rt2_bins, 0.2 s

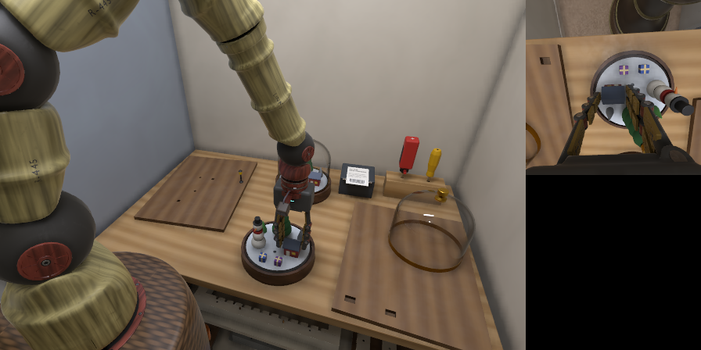R 403 -284 92, -1 0 -100, 8 100 0, 53. Base. Camera -164 -379 668, 81 24 -54, 27 -96 -3

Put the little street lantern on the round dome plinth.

0 128 128 138 128 128 128 153 128 128 128
